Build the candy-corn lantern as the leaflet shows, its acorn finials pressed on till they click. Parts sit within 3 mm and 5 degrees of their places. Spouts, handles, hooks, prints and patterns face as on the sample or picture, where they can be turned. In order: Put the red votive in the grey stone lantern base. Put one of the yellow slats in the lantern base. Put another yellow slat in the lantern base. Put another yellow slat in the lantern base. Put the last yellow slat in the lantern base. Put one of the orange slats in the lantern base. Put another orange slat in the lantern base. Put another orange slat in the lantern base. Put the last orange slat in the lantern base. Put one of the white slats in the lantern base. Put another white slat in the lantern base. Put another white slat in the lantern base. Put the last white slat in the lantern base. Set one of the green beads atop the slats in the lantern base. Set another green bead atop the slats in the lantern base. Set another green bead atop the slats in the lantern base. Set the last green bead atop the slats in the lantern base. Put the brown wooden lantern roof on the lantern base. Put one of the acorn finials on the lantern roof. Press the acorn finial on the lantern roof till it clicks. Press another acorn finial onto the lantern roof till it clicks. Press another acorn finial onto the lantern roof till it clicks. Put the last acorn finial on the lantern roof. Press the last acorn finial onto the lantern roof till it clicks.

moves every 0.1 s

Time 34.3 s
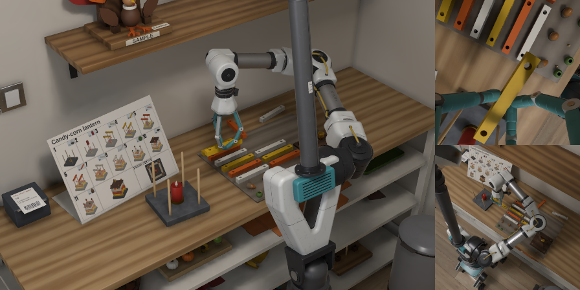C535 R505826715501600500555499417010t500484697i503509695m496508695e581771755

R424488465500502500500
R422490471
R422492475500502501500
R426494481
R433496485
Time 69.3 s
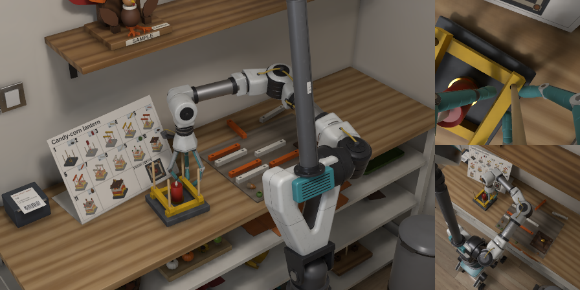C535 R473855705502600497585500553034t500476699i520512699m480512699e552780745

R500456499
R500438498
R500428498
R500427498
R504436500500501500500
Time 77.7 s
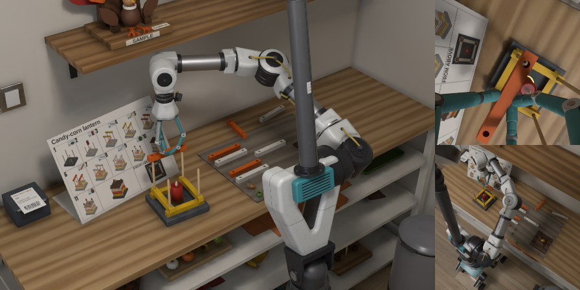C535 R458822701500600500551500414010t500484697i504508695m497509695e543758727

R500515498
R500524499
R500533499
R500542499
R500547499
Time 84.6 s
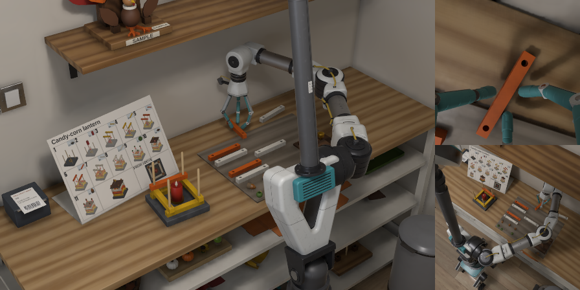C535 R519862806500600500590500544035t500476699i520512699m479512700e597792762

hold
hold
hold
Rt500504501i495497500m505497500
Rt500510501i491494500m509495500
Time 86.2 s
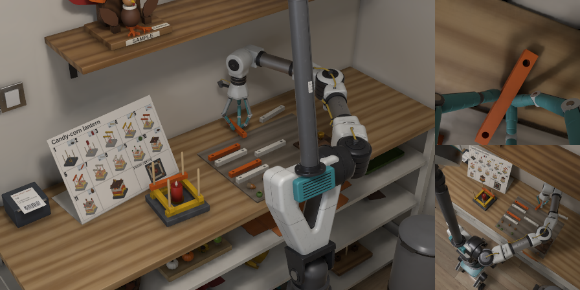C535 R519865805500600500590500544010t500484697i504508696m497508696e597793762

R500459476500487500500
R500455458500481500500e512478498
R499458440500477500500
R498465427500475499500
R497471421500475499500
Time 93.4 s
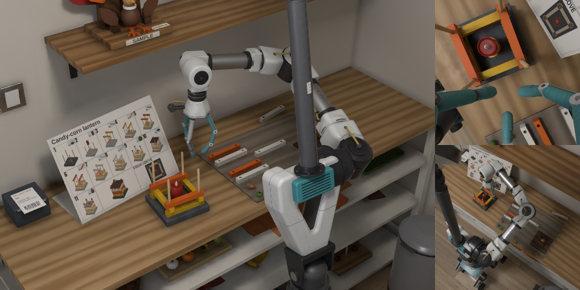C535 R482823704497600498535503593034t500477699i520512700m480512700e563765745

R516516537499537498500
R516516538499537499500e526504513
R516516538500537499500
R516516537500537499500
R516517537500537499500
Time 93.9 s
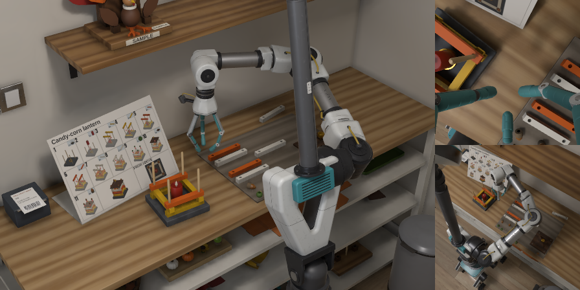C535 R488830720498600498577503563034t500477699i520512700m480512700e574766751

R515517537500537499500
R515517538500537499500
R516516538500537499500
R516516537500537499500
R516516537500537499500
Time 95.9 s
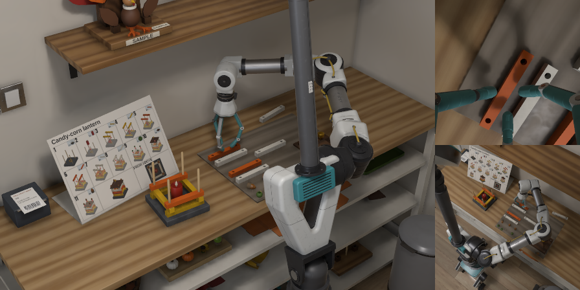C535 R506858763500600500560500420034t500477699i520512700m480512700e595777758

R499513499
R499518499
R500518499
R500512498
R500506499
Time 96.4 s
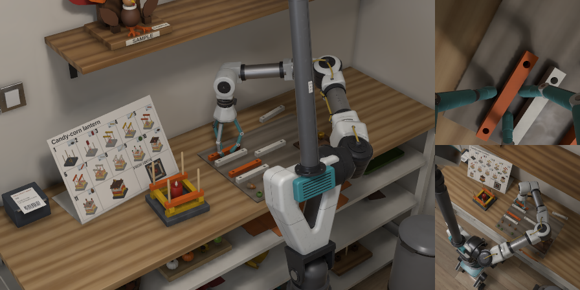C535 R506864763500600500560500420034t500477699i520512700m480512700e595780759

hold
Rt500501501i498498500m502498500
Rt500507501i493496500m507496500
Rt500501500i498499500m502499500
Rt500512496i484491495m515491495
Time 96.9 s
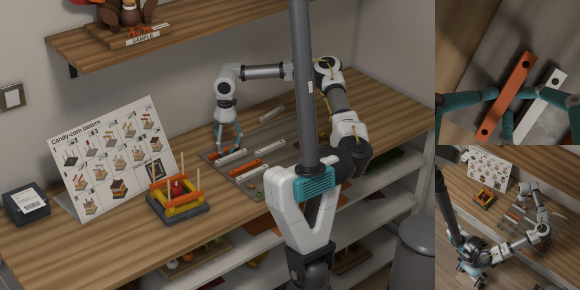C535 R506865763500600500560500420026t500480700i516510700m484510700e595780759

Rt500528488i466480483m534480483
Rt500543480i451471469m549471469
Rt500545478i462472474m538472474
Rt500543480i460472472m540472472
Rt500541481
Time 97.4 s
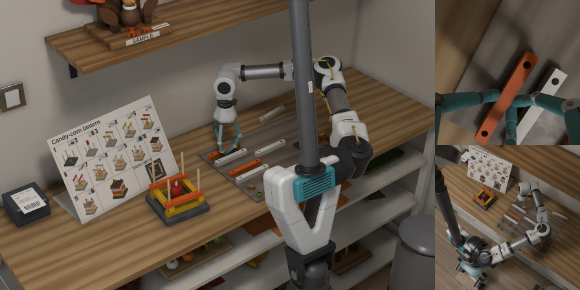C535 R506865763500600500560500420010t500484697i503508695m497508695e595780759

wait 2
R500485498500499500500
R499470496500497500500e500487497
R496451487500489500500e499478494
R492439476500480500500e494474492
R486437460500473500500e489473490
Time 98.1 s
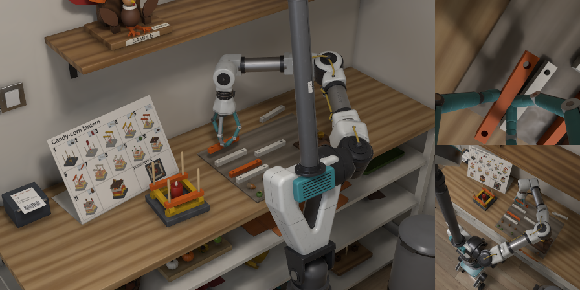C535 R505855761500600500565500424010t500484697i503508695m497508695e594774758

R482441447500469499500
R477448438500468499500
R473453434500468500500
R469459432500468500500
R466464431500468500500
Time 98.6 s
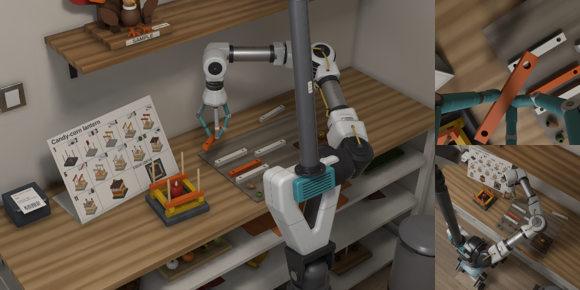C535 R496831737500600500593500462010t500484697i503508695m497508695e583764752

R461470430500468500500e451485478
R457474431500468500500e448486474
R453479431500468500500
R450485432500468500500
R447490434500468500500
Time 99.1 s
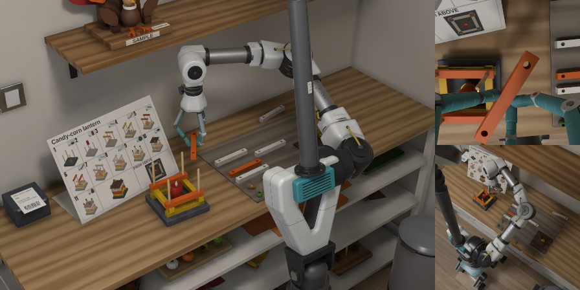C535 R480822712500600500600500502010t500484697i503508695m497508695e561758741

R446494436500468500500
R448498442500471500500
R452501449499474501500
R462502460499479501500
R472502471500484501500
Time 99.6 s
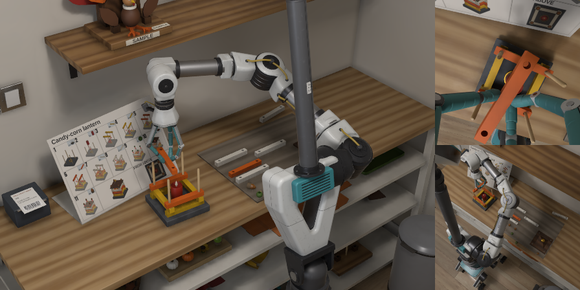C535 R458821688501600500589499545010t500484697i503508695m497508695e538760724

R483501483
R492501491
hold
hold
hold
R501503499
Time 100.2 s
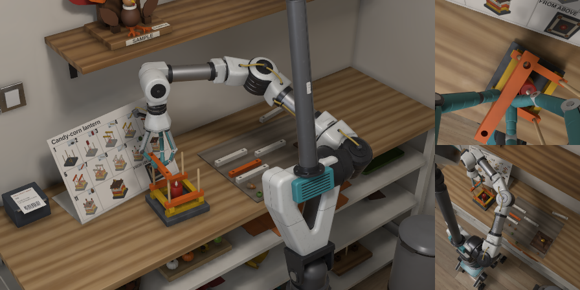C535 R454821683500600500585500552010t500484697i503508695m497508695e534761720

R501508499
R501513500500499500500
R501518499
R501528499
R501539499e497518509
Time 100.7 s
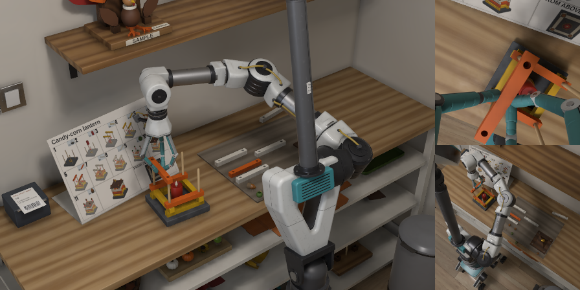C535 R454827683500600500585500553010t500484697i503508695m497508695e534764722

R500548499e497522510
R500549499t500532487i469477481m531477481e498522510
R500542498t500511497i489492495m511492495
R500531499t500499500i501500500m500500501
R500518499t500499500i501501500m499501500
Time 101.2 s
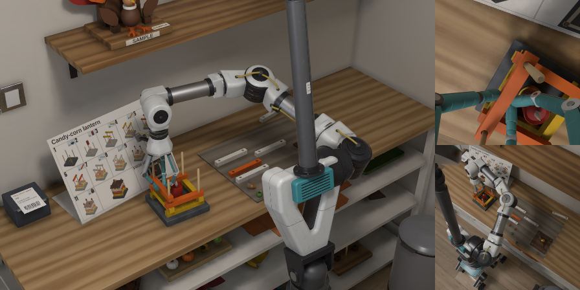C535 R454844684500600500585500553011t500483698i504509696m496509696e533771725

Rt500498500i501500500m499500500
Ri501500499m498500499
Rt500497500i502501500m498501500
R501499499m498501500
hold
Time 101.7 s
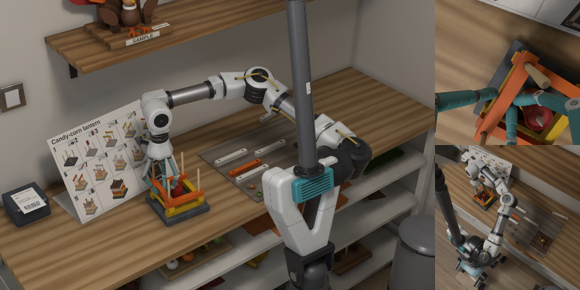C535 R454847684500600500585500553019t500478698i507511696m493511696e533772725

Ri506501501m494501501
Rt500500501i510501502m491501502
Rt500499501i510501502m490501502
Rt500499501i507501502m493501502
Rt500499501i504500502m496500502
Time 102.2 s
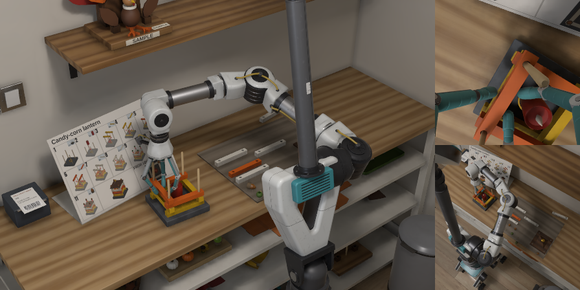C535 R454847684500600500585500553033t500477699i519512699m481512699e533772725

Ri503500501m497500501
R500491499500501500500
R500478499
R506461503500506500500
R516448510500515500500
R530444522500524500500
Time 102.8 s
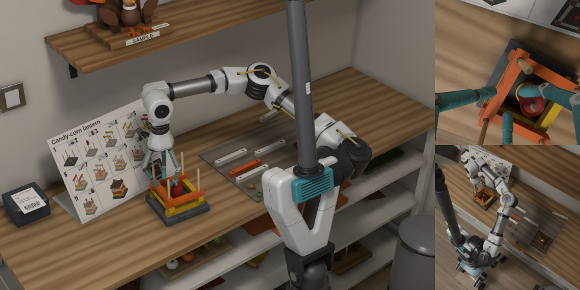C535 R455840684500600500587500550035t500477700i521512699m479512699e535768725

R544448533500529500500t500499500
R556459541500531500500
R563470546500532500500e567479538
R567483549500532500500
R568495550500533499500
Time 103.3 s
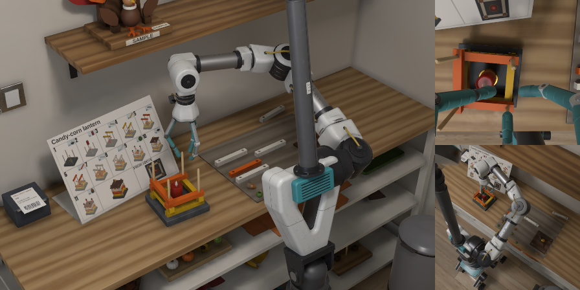C535 R477822701499600500600501506035t500476700i521512699m479512699e558757739

R568508550500533499500
R566519549500533499500
R564528547500532499500e570514527
R561536545500532499500e568518523
R558543543500532499500e567520519
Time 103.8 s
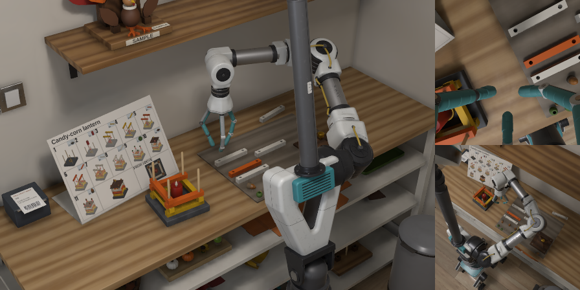C535 R504829722499600500592501461035t500476700i521512699m479512699e588760751

R556549541500532499500
R550552535500531499500
R541553528500529499500
R529548520500524499500
R517540512500518500500
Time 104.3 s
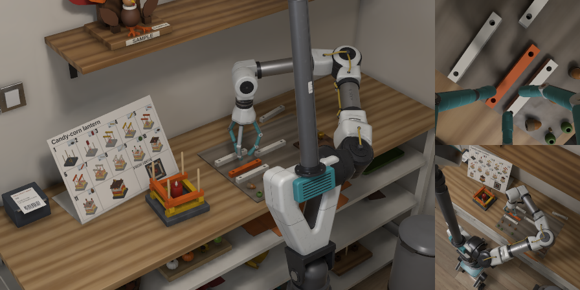C535 R522848736499600500570500429035t500476700i521512699m479512699e609770757

R508528505501512500500
R503516501
hold
R500501499500501500500
hold
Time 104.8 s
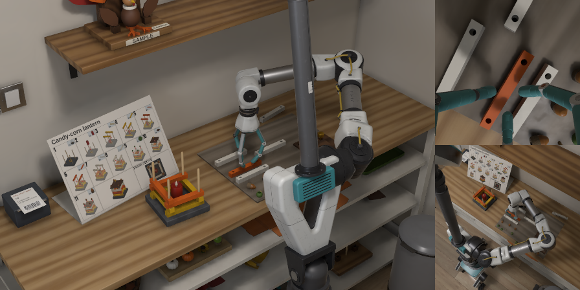C535 R525858738500600500560500420035t500476700i521512699m479512699e611773757

hold
R500506498
R500513498e499504501
R500519498
R500518499
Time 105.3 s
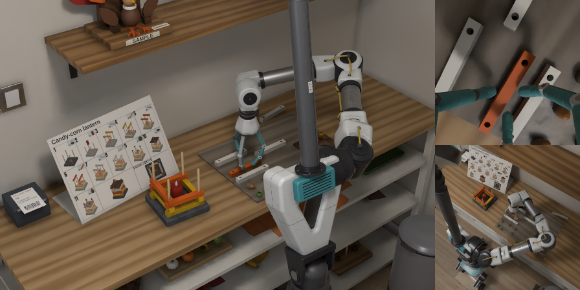C535 R525861738500600500560500420035t500476700i521512699m479512699e611774758

R500513499
hold
hold
Rt500503500i498499500m502499500
Rt500509500i493496500m507496500
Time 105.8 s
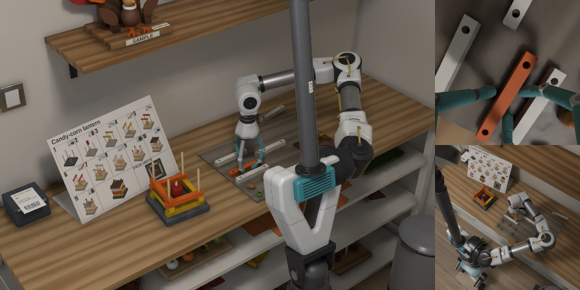C535 R525865738500600500560500420035t500476700i520512699m480512699e610776758

Rt500504499i495497499m505497499
Rt500517494i478487492m522487492
Rt500532486i462477479m539477479
Rt500543479i454471470m547471470
Ri461473473
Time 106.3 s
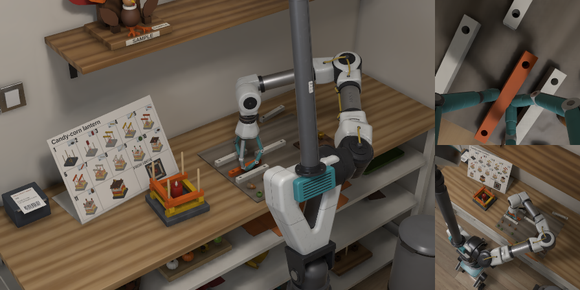C535 R525865738500600500560500420010t500483698i504508695m497508695e610776758

Rt500542480i461471472m539471472
hold
hold
R499486498500499500500
R498471497500496500500
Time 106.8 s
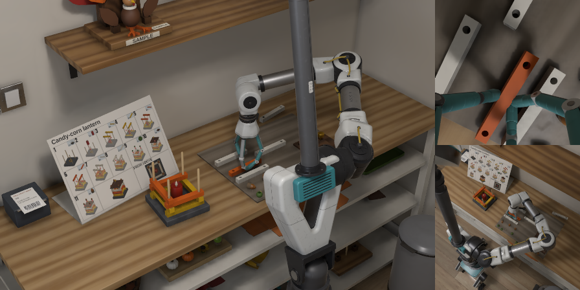C535 R525863738499600500560500420010t500484697i504508695m497509695e610775758

R492455492500487500500
R485446486500477499500
R474446477500469499500
R465450470500465500500e464479493
R459456464500464500500e456480492
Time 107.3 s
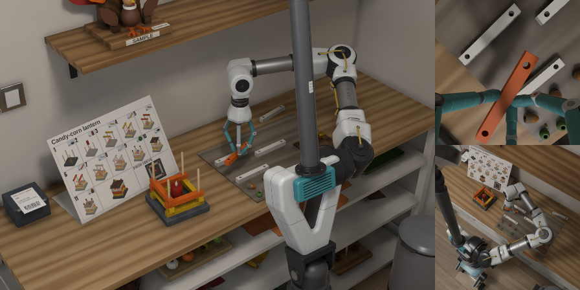C535 R516843731500600500584500446010t500484697i504508695m497509695e603768756

R456460461500464500500e451481489
R455462460500464500500
R454464460500464500500
R454464460500464500500
R454464459500464501500
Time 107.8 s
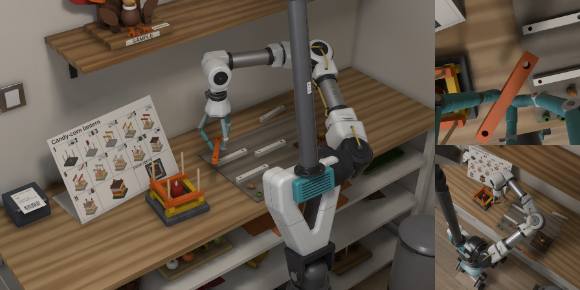C535 R498828715501600500600499494010t500484697i504508695m497509695e582761750

R454464459500464501500
R455466460500464501500
R457474461500467500500e452494475
R461485464500470500500e457498477
R471500474500476500500e468503484
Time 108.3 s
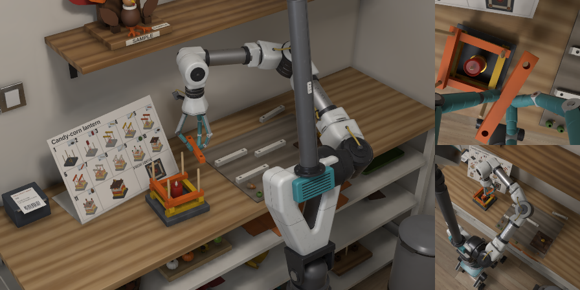C535 R482818702501600500593500536010t500484697i504508695m497509695e561757740

R481511483500481501500
R491512492500488501500
hold
hold
hold
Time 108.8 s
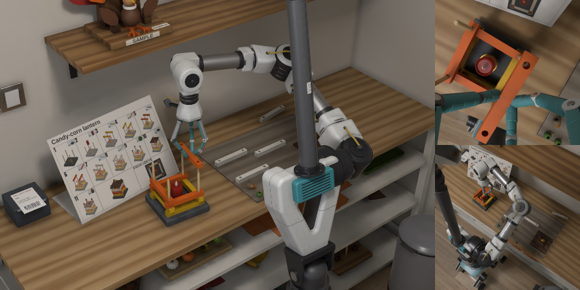C535 R477821698500600500585500552010t500484697i504508695m497509695e556759738

hold
R500504499500501500500
R500509500499502499500
R500514500
R500518499
R500528499500500500500
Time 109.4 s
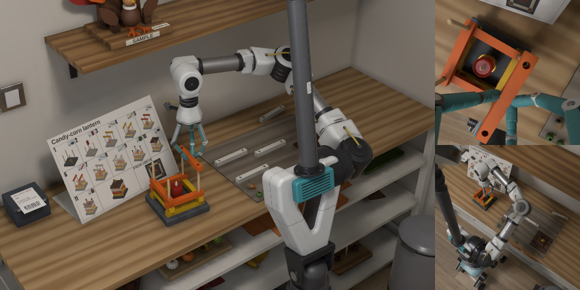C535 R478825698501600499586500551010t500484697i504508695m497509695e556761739

R500539498
R500548499
R499549499t500532487i469477481m530477481
R500541498t500511496i489492495m511492495
R500531498t500499500i501500500m499500500
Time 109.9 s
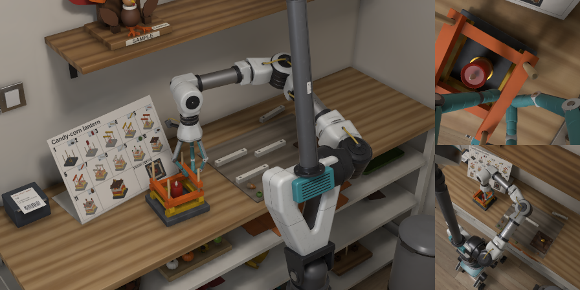C535 R478843698501600499586500551011t500484697i504509695m497509696e554770743

R500518498t500499500i501501500m499501500
Rt500499500i501501500m499501500
Rt500499500i501500500m499500500
R500500499t500497500i502501500m498501500
hold
hold
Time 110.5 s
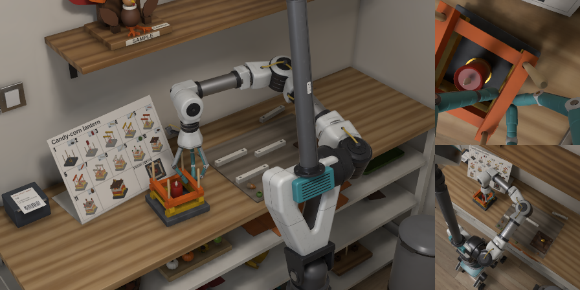C535 R478847698501600499586500551018t500479698i507511696m494511696e554772743

R500499499t500499501i507501502m492501502
Ri510501502m490501502
Rt500499501i510501502m490501502
Rt500499501i507500502m494500502
Rt500499501m496500502
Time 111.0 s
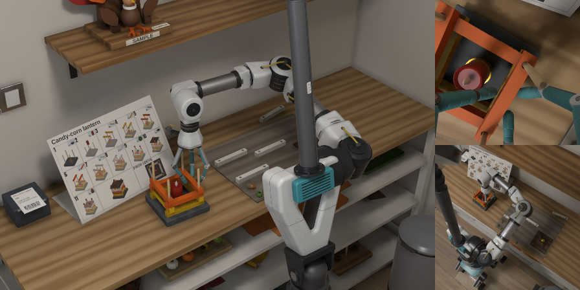C535 R478847698501600499586500551032t500477699i518512698m482512699e554772743

Ri502500501m498500501
R500492499m499500500
R500480499
R503468502500503500500
R509460507500510500500e516479500
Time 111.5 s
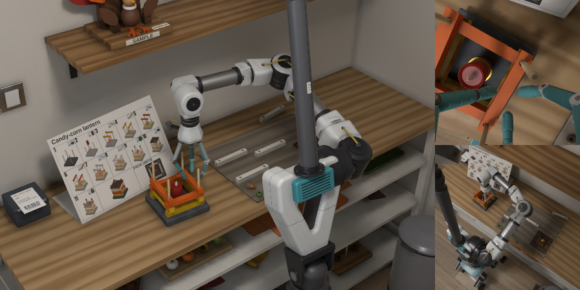C535 R478841698501600499587500549034t500477700i520512699m480512699e555770743

R521465519501517500500
R534476532501522500500
R545491543500526499500
R552503550500528499500
R555509553500529499500
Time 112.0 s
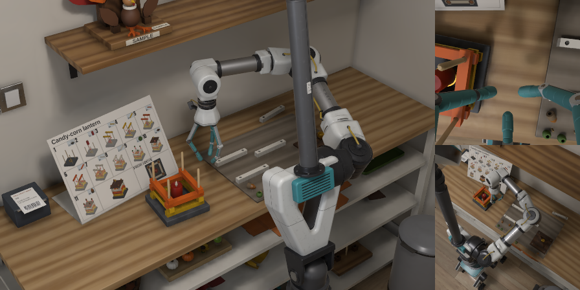C535 R493835714500600499598500519034t500477700i520512699m480512699e572765749

R556512553501530499500e568509521
R557513554501530499500e571508516
R556513554501530499500
R556513554500530499500
R556514553500530499500
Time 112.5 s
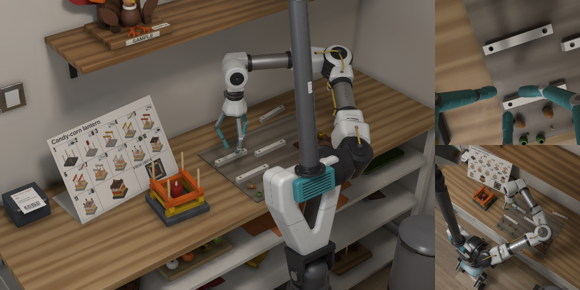C535 R516840737500600499597500477034t500477700i520512699m480512699e600768756

R556514554501530500500
R557514554501530500500e563516498
R556513553501530499500e560515494
R556514553501530499500e555516492
R551518548501528499500e548518492
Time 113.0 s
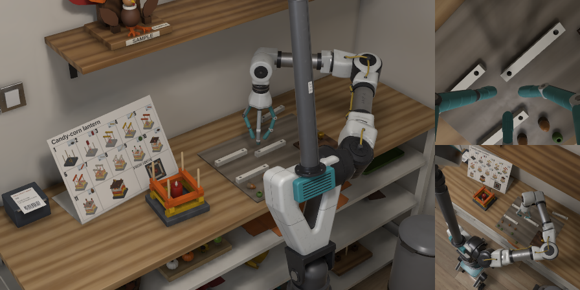C535 R539847759500600500579500439034t500477700i520512699m480512699e626775755

R543524541501525500500
R532528530500521500500
R519528518500516499500
R509521509501511499500
R503512503
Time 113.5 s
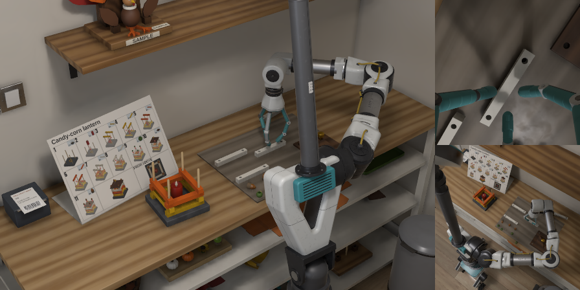C535 R549857770500600500561500421034t500477700i520512699m480512699e637782754

hold
R500501498500501500500
hold
hold
R500506499
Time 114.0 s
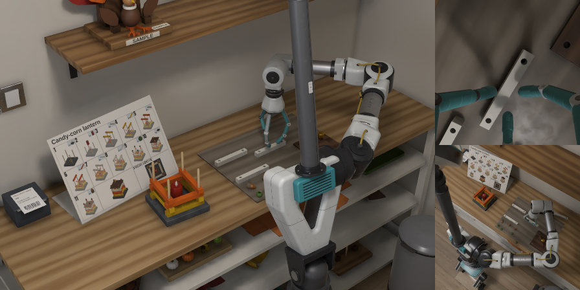C535 R550858769500600500560500420034t500477700i520512699m480512699e637782754

R500513499
R500518499
R500517499
R500512498
hold
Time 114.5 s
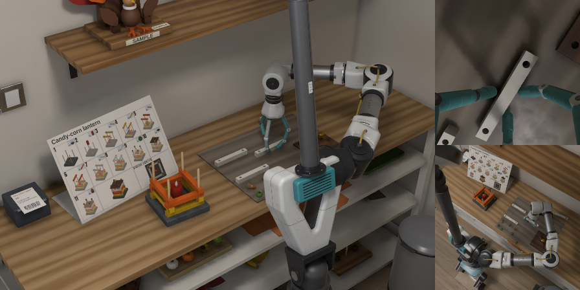C535 R550864770500600500560500420034t500477700i520512699m480512699e637785754

hold
Rt500503500i498499500m502498500
Rt500509500i493496500m507496500
Rt500505500i491495500m509495500
Rt500506500i496497500m504497500
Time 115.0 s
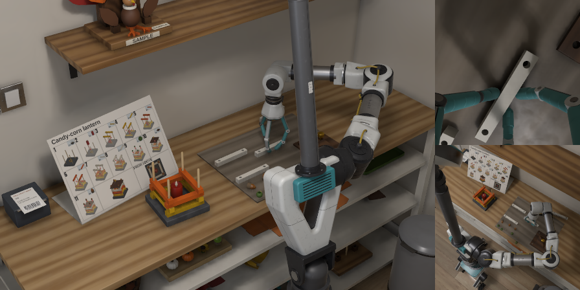C535 R550865769500600500560500420024t500482700i515510700m485510700e637785754

Rt500500499i500499500m498500500
Rt500519493i482488492m518488492
Rt500534485i462477479m538476479
Rt500546477i451469467m550469466
Rt500546477i463469474m538469473
Rt500544478i460470470m541470470
